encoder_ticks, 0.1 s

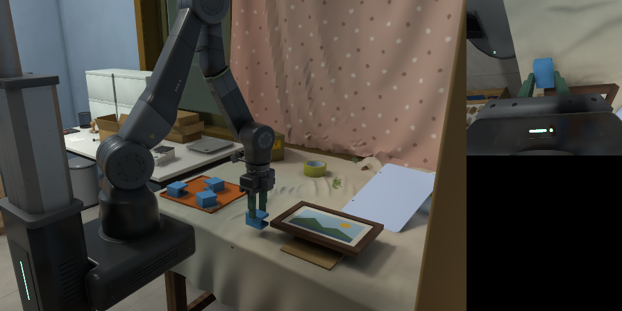R joints 21 39 114 0 27 -110, 362 -189 77, 0 0 -100, 100 -3 0, 39. Torso joints 448. Base. Camera -461 -758 572, 74 59 -31, 62 -79 -2
2291,2490,3346,2048,2357,802,39,448,0,0,2048

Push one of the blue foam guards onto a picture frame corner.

2295,2491,3344,2048,2359,798,37,448,0,0,2048
